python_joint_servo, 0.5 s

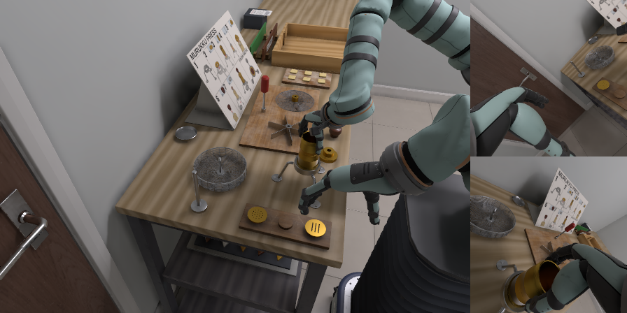R joints 123 37 -107 113 -125 107 -64, 442 -84 162, 0 0 -100, 58 -81 0, 64, tips 13 1 104, 21 77 105, 6 78 105. L joints 102 103 -61 139 120 -94 93, 381 261 319, 0 0 -100, -100 0 0, 81, tips 13 10 103, 18 -89 104, 3 -90 105. Torso joints 233. Base. Camera 440 589 709, 22 -70 -68, -96 -28 -2
right.servo_j([2.154, 0.643, -1.874, 1.971, -2.177, 1.865, -1.120])
right.gripper.move(0.064)
right.move_thumb(0.013, 0.001, 0.104)
right.move_index(0.021, 0.077, 0.105)
right.move_middle(0.006, 0.078, 0.105)
left.servo_j([1.778, 1.803, -1.060, 2.432, 2.102, -1.644, 1.615])
left.gripper.move(0.081)
left.move_thumb(0.013, 0.010, 0.103)
left.move_index(0.018, -0.089, 0.104)
left.move_middle(0.003, -0.090, 0.105)
torso.move(0.233)
base.move(0.000, 0.000, 0.000)

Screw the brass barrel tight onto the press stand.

right.servo_j([2.127, 0.962, -1.933, 2.267, -2.460, 1.221, -1.630])
right.move_thumb(0.013, 0.000, 0.104)
left.servo_j([1.777, 1.804, -1.061, 2.431, 2.100, -1.643, 1.614])
